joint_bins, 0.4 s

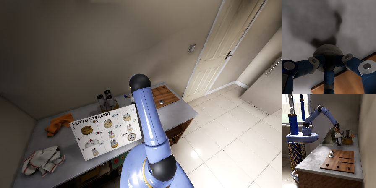R joints 3 44 -10 93 13 36 40, 594 -92 73, 14 -1 -99, 50 -86 8, 15, tips 0 -15 146, 13 8 145, -13 8 146. Torso joints 595. Base. Camera 16 116 785, 66 -31 -68, -42 -91 0

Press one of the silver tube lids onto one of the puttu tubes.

123 116 127 136 127 119 129 0 128 128 128 128 128 128 128 128 128 128 128 128 128
